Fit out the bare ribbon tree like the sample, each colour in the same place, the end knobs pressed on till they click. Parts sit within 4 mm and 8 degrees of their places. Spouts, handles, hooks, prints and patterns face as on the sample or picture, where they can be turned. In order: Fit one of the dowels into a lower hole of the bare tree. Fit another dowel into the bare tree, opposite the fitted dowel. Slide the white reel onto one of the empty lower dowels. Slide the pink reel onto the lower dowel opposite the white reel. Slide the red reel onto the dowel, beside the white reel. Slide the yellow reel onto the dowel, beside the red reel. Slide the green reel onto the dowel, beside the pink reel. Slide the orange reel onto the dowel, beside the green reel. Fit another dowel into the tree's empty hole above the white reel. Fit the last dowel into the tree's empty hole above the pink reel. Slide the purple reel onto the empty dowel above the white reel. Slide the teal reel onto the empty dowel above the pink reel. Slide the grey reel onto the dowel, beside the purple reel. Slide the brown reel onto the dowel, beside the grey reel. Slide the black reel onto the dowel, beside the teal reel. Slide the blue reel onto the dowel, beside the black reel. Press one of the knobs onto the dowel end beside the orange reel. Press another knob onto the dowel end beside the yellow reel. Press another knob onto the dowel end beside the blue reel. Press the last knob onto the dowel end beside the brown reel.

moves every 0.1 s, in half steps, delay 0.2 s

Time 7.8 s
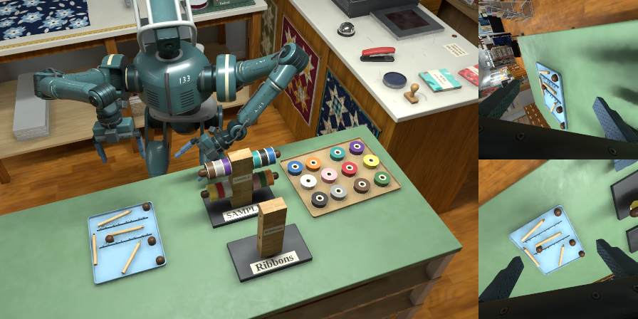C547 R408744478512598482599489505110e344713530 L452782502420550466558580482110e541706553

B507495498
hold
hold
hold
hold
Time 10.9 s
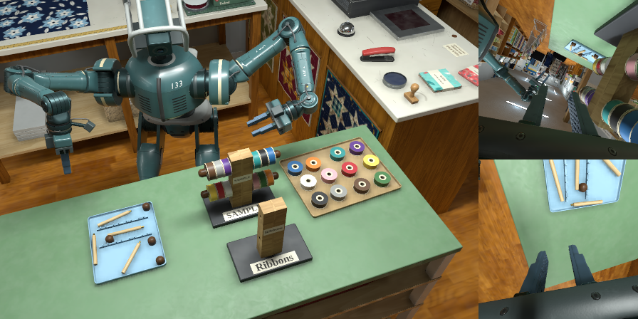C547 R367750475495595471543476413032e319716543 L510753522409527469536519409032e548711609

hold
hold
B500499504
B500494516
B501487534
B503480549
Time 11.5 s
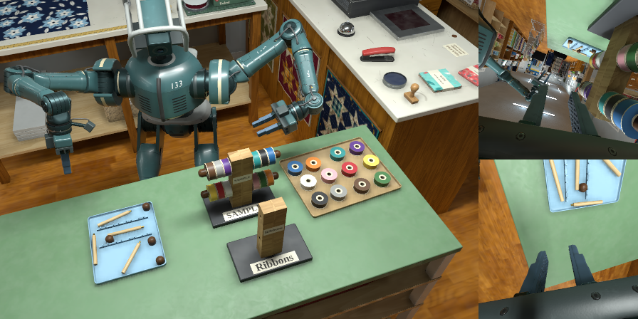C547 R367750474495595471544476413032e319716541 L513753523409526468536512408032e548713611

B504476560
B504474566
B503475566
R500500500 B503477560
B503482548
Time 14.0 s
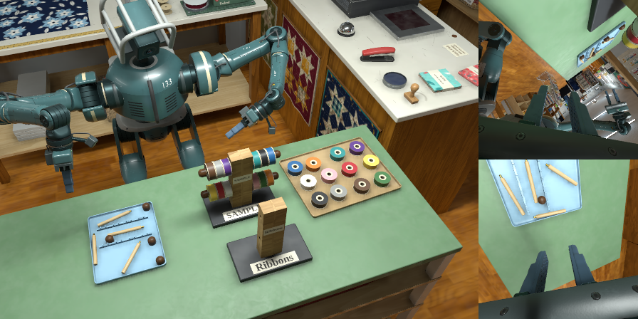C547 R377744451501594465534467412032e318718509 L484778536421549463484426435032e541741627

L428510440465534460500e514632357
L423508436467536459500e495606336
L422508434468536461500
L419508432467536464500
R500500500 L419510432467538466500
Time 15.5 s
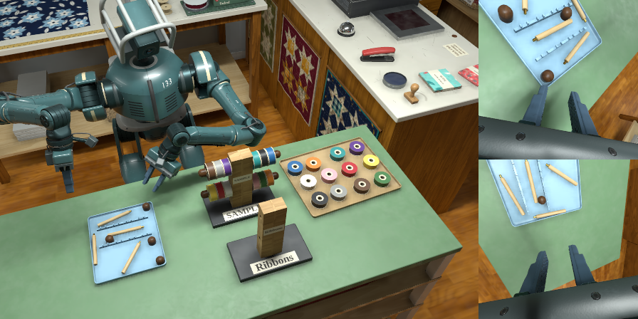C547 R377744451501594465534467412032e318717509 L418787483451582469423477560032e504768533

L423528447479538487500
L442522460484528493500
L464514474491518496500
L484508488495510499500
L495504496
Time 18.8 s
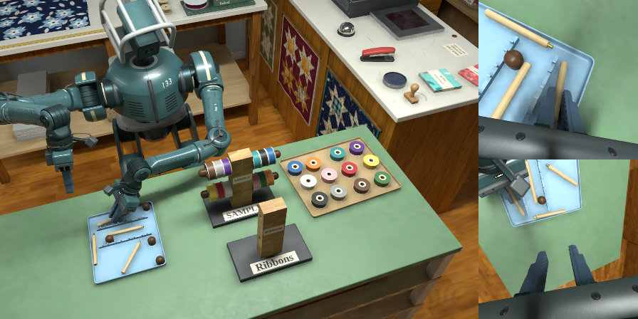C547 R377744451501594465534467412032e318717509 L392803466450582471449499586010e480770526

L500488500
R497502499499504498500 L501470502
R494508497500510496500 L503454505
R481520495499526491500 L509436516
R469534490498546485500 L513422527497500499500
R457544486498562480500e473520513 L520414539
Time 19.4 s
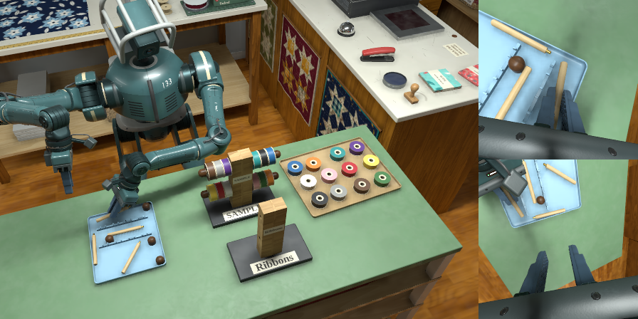C547 R375746450501593464524465409032e316719509 L393794468450582471449499586010e482765525

R452550484498572476500 L526412549
R451552483495576475500 L529412555498502501500
R452554484495576475500 L528416560
R449554484494576474500 L531420565
R449554484494576474500 L533424569499500498500
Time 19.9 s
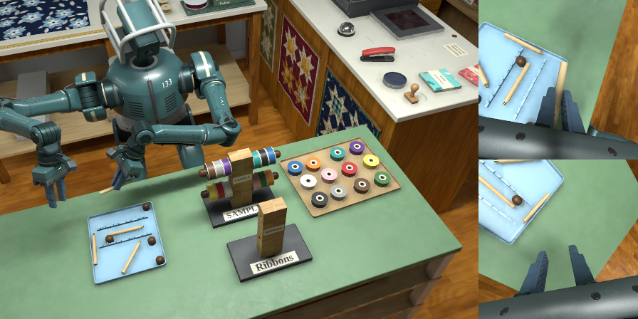C547 R364758447497593463465464413032e310724512 L399773479450581469449501586010e489757525

R449554484494576474500e477522516 L534434575
R449554484494576474500 L537444583499500498500
R451550483491576473500 L538462589499502498500
R451554483491576473500 L539480591
R452552484489574474500 L538504589
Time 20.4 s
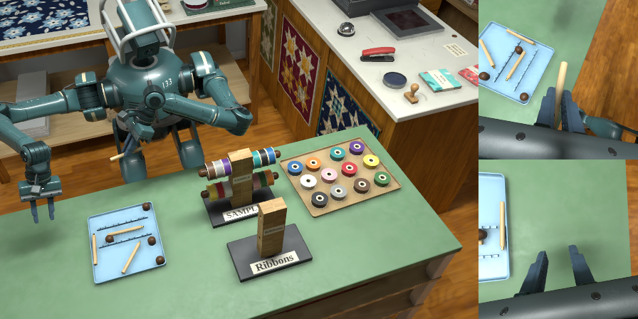C547 R349773442492592461408478468032e302733516 L409754501451581467449504586010e501746529

R455548487490568476500 L534520582501502497500
R466536490493552481500 L524524560
R477524492496534489500 L515520538
R488510495497516495500 L507514519
hold
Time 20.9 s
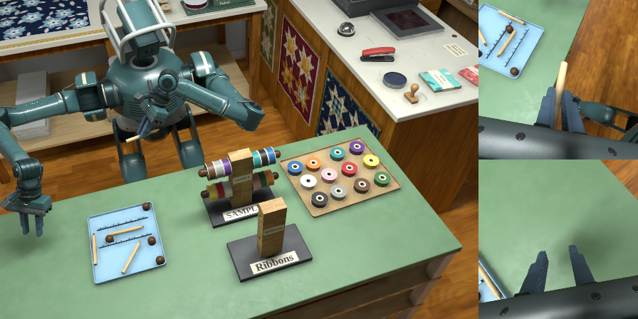C547 R339784438488591460402496521032e299739518 L417757520452581468450504586010e510748534

R500500500
R500500500500500500500
hold
B500504502
B501509506
B501516511
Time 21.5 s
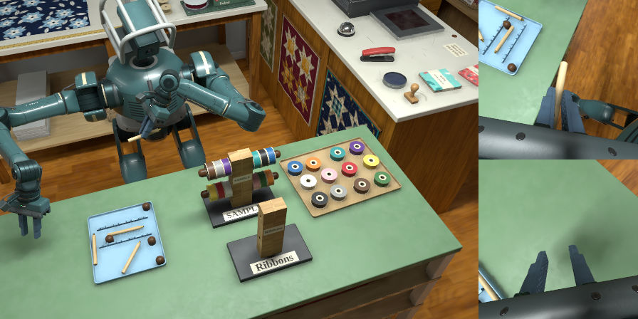C547 R339785438488591460403497523032e299739518 L417758521452581468450504586010e511748534

B502522515
B502528518
B502531520
B502534522
B502535523
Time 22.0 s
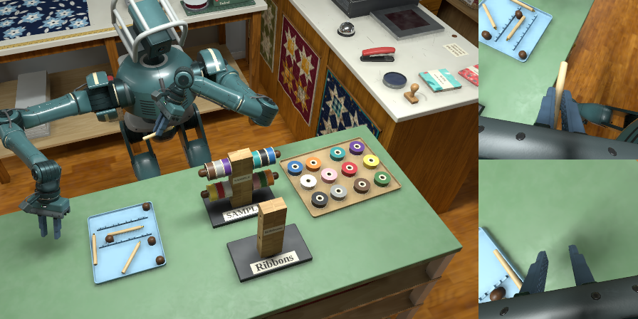C547 R360785437490591459402497517032e316739515 L434758524453581465445504583010e526748543

B502535523
B502533522
B501530520
B501527517
B501522514
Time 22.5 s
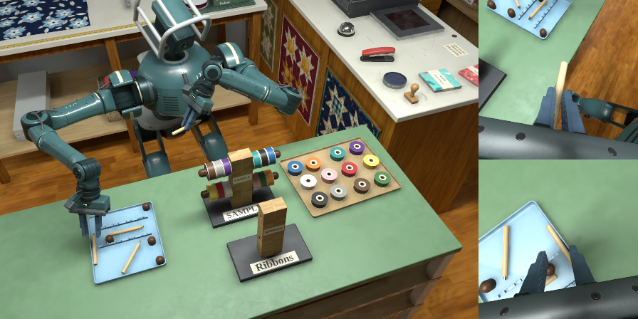C547 R391785439493591459400497509032e340739513 L457758531456581462438504579010e547748558

B501516511
L499500498 B501509507
hold
hold
hold
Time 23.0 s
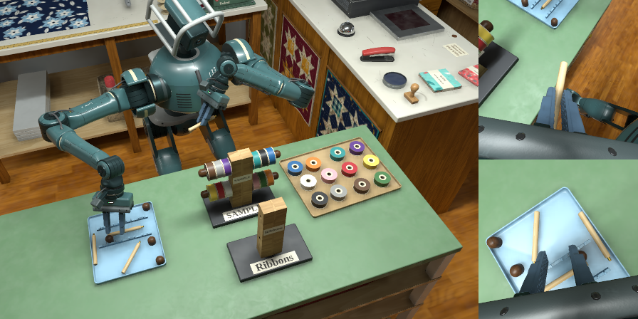C547 R403785440495591458400497506032e350739512 L466758535458581460436504576010e555748565

hold
hold
R509504495497504499500 L515502494496502498500
R518508492494508501500 L532504484491502496500
R534514483488512503500 L556506472485504497500
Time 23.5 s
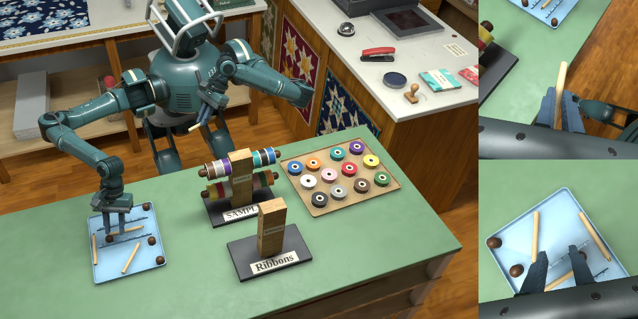C547 R403785440495590458400497507032e350739512 L467758534458581460436505577010e556749565

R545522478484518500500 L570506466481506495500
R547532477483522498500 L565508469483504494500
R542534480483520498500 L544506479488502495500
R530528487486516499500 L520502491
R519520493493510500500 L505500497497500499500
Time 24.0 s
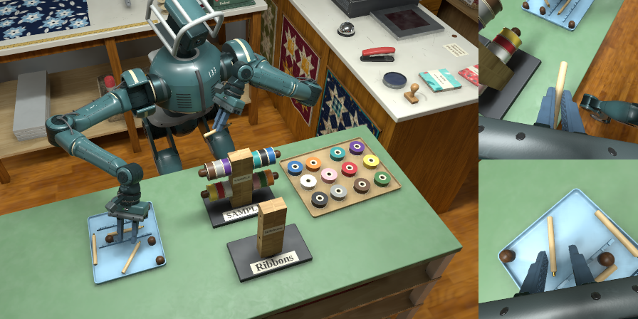C547 R413791435487585449402498522032e357738506 L481760528460577451439518577010e564754574

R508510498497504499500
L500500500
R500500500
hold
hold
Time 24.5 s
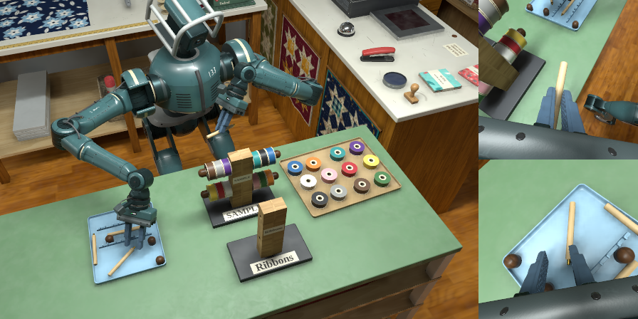C547 R416794434484582445404500528032e362738503 L482760527460576449439519577010e566756577

R496498498500506500500
R490496494500514500500
R481494488500522500500
R473494486498530501500 L500500500500502500500
R468498489498536501500e520490491
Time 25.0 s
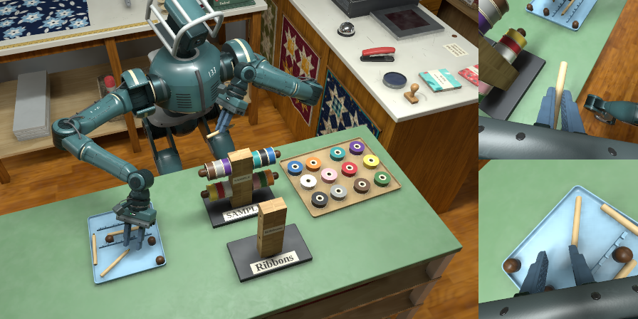C547 R415794433480582446406500534032e363738502 L482760527460576449439519577010e566755577

R467504491500534500500
R473504493500526500500
R480506498500518500500
R490504499
hold
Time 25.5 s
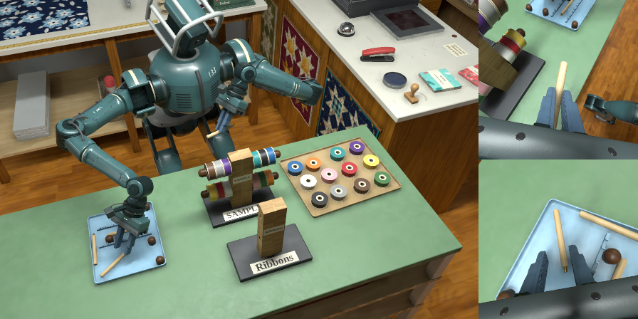C547 R407794430466582454420500560032e367737500 L482760527460576450440519578010e566756577

R500500500500500500500
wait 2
R496502493
R490506487
R482514478
R477518472
R479522473
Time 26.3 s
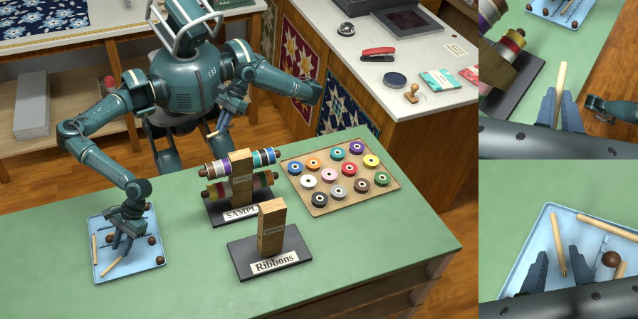C547 R406795429465582454420500560032e367737500 L482760527460576450440519578010e566756577

R486522480
R492522491500498500500
R496522498
R500516500
R501510502
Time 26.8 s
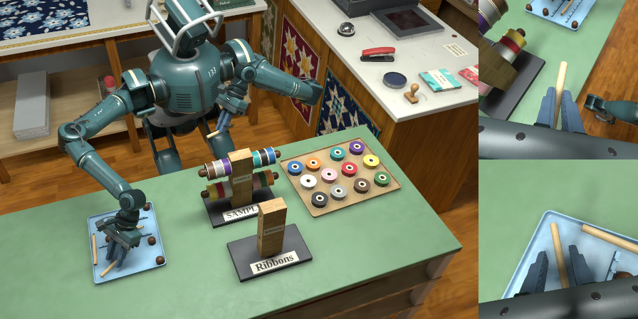C547 R401800423465582454420500560032e368740499 L482760527460576450440519578010e566756577

hold
R501506502502500499500
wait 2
R501502502
R501500502502500499468
hold
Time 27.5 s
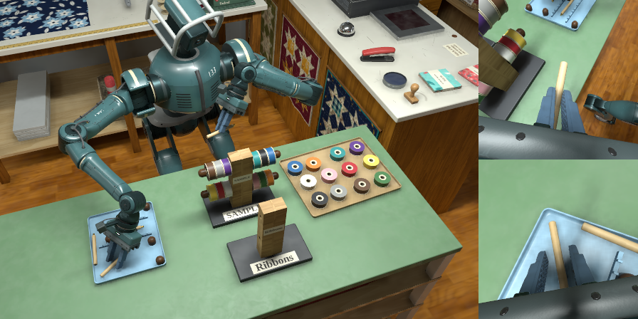C547 R401802423465582454420500560032e368741499 L482760527459576450440519578010e566756577

hold
hold
hold
hold
R500498500
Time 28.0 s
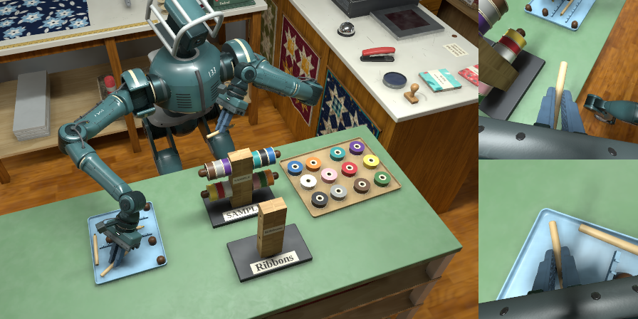C547 R401802423466582455420500560010e368741499 L482760527460576450440519578010e566756577

R500494500
R500486500
R503472498500498500500 L504500502
R509458499501492502500 L511500503498500501500
R524450498503478505500 L530504508494502501500
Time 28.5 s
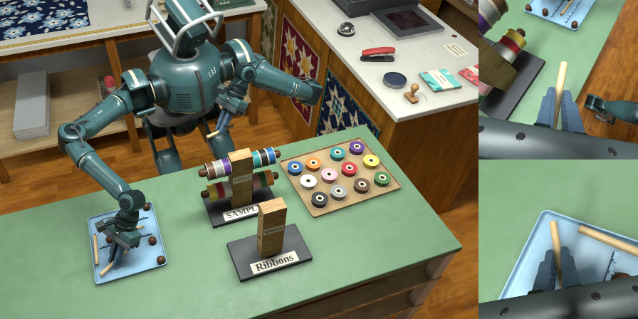C547 R401800424466582455420500560010e368740500 L482760527460576450440519578010e566756577

R540450497507462508500 L551506512491506501500
R560454495508448509500e508474502 L576510516487508501500
R569462495508438509500 L594514515484510500500
R574470496505434509500 L606518510481510499500
R575476498504434507500 L607520500480510498500
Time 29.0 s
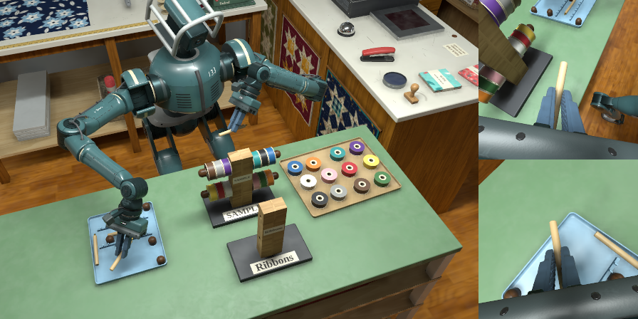C547 R412788423477583449405493531010e369736500 L496761530457572445443525578010e573761589

R576480500501434506500 L609524488479510496500
R574484501499436505500 L607526477480510493500
R575488502496434505500 L604528465480508493500
R576488504496434505500 L600528453479508491500
R576490504495436503500 L591526442478508490500
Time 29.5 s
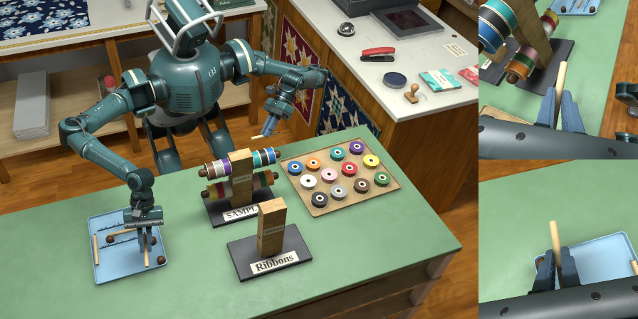C547 R434782422507583444407485466010e371734499 L527768527453562437452542577010e579770622

R576492504493438504500e518500492 L583526431479508487500
R577494506489438504500e522502490 L572526417480506486500
R580496507486438504500e525508488 L561524407480504486500
R581498508485438502500e527514487 L547520398479504484500
R582498510483438503500e530514487 L534516392479502484500
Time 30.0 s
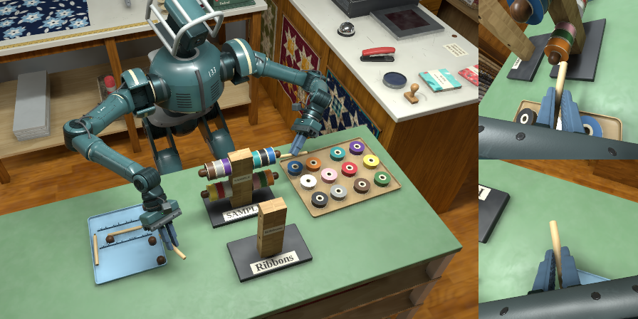C547 R455780424535579451442478422010e376735497 L548776507454554429463561570010e576777614

R585496511479436503500 L520512387481502483500
R586496508476438502500 L507506385482500485500
R588496509470440501500 L496502382482500485500
R591496509466442501500 L487498383484498484500
R588492509464446502500 L479494385485498486500
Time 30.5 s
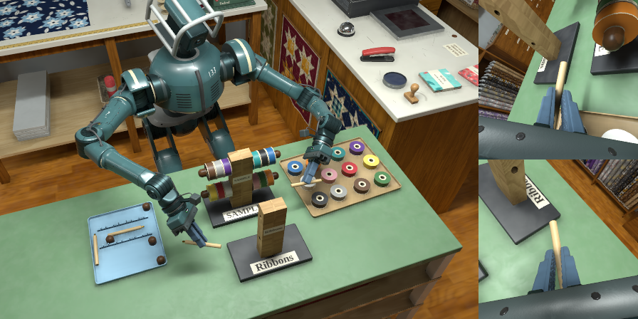C547 R478779426559572463492459409010e386740493 L554779478459547422474576560010e568779591

R580490507466454501500 L472492389485498486500
R560490504474466499500 L468492398486498487500
R539494503481478499500 L469490411490498490500
R517496502490490499500 L474490436493498492500
R505498501 L481490460494498494500
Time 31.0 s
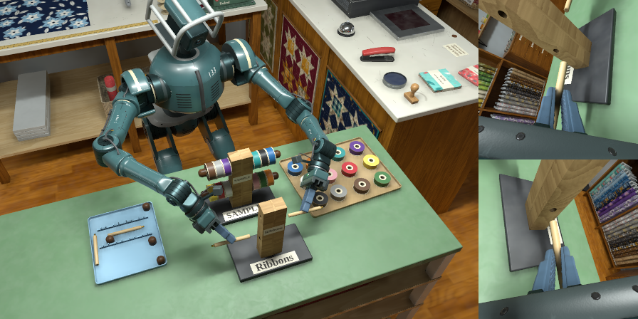C547 R496777428571563469524437426010e398746491 L548779450465542416482585550010e555773568

L491492480
hold
L497498499
hold
hold
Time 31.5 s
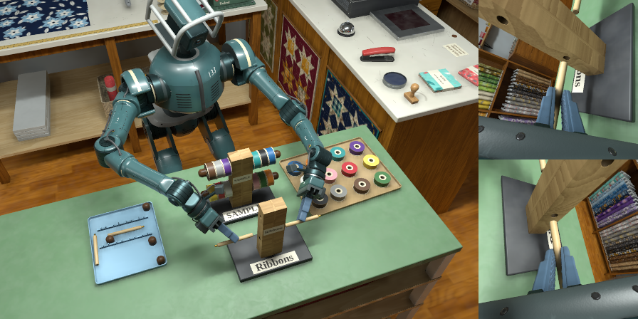C547 R497777428572562469524436427010e398746491 L546778445467541415484587547010e551770564

hold
R505502497498498501500 L498502497
R509504495 L498506492501500497500
R517508493499498503500 L494508485
R519508493 L488510484501500497500
R519506496 L490508487501500497500
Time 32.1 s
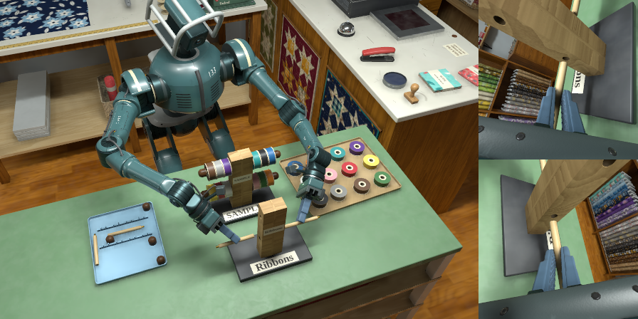C547 R498777427572563469525436428010e400746491 L545778444467541415485587548010e550770563

R513502499 L492504493
R510500501 L493500495
R508500502 L491500496
R505502501 L494502497
R507504500 L494502494
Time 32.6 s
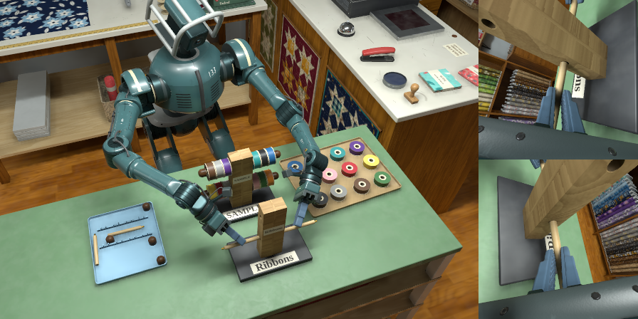C547 R502778427571563470526436428010e405747491 L543780441468542415486587548010e547769561

R509506499 L493504492
R509506499 L492504491
R510506501 L491504492
R511504503 L487502494
R513502506 L486500496
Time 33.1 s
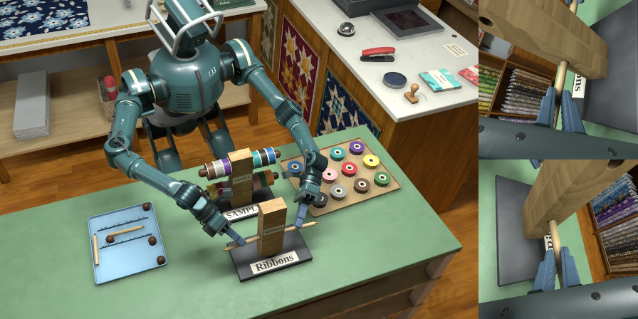C547 R502778426571563469526436428011e405747491 L543780440468542415486587548010e546768560

R512498509 L485498497
hold
R512498509500498500500 L490498499
hold
hold
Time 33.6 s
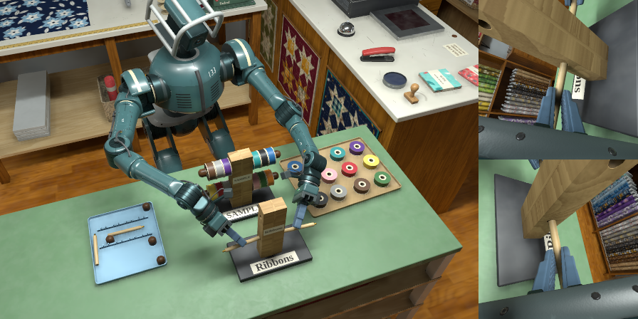C547 R502779426570564469526436428011e406747491 L542780440469542415486587548010e546768560

R515498510501494497500 L485498497499504503500
R517498513 L479496496499506503500
R518498515502494496500 L477496497
R521496516 L480496498
hold
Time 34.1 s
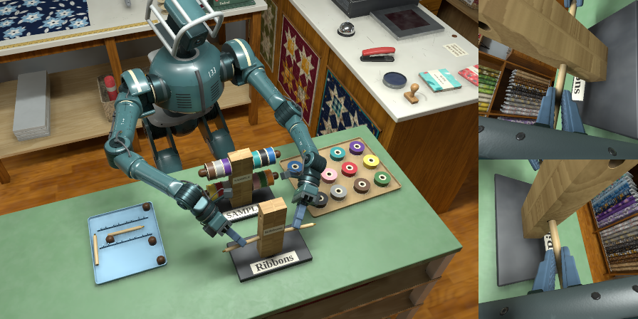C547 R502779426571564469526436428011e406747491 L541780440468542415486586549010e546768560

L483496498
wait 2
R513496514 L488496500
R505496509499496498500 L491498501
R496496505 L497498502498502501500
R489498502500498500500 L499498503500500500500
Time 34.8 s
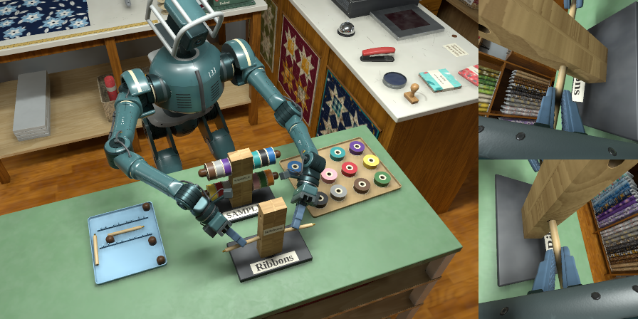C547 R502779426571564469526436428011e406747491 L541780440468542415486586548010e546768560

R489500497 L502498503
R495502496 L502498503500500500500
R504502500
R506500503
R508500502
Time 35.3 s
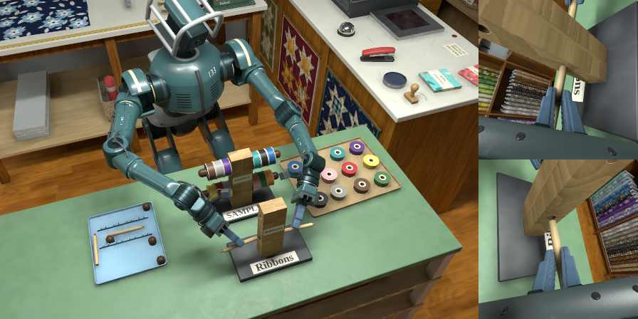C547 R501779426571564470527436428011e404747491 L541780440468542415486587548010e546768560

R508498502
R508500502
R504502500
R504502500
R504502500
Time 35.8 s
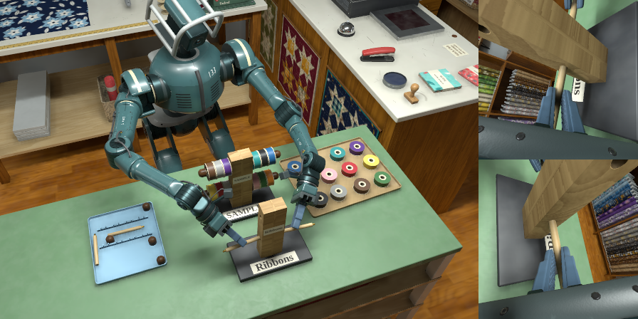C547 R503779426571564470527436428011e406747491 L541780440468542415486587548010e546768560

R506502499
R507502500
R506500503
R507498505
hold
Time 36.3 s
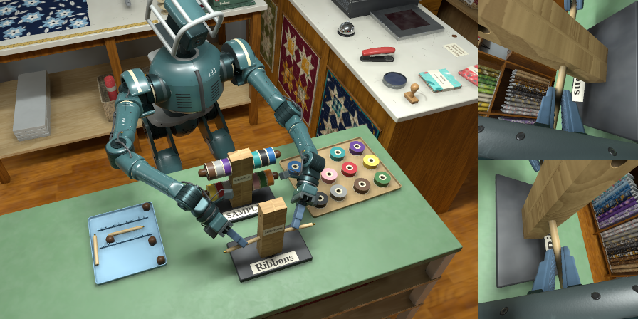C547 R503779426571564470527436428011e407748491 L541780440468542415486587548010e546768560

hold
R511498507501498497500 L496498500
R516498512501496497500 L490498499498502501500
R518498511501496497500 L485498497499504503500
R516498512501496497500 L479496496499506503500
L476496495
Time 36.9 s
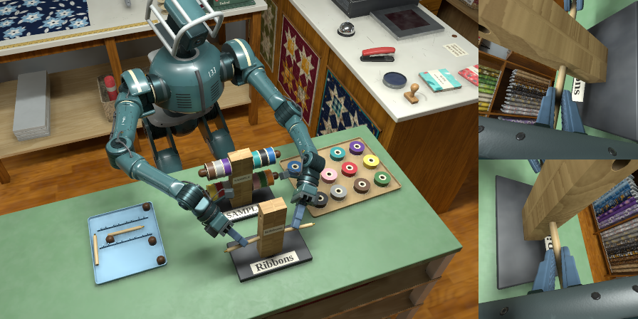C547 R504779426571564470527436428011e407747491 L541780440469542415486587548010e546769560

hold
hold
hold
R509498508 L488496500
R506498506500498500500 L497498502
R502498503500500500500 L508498507498502501500
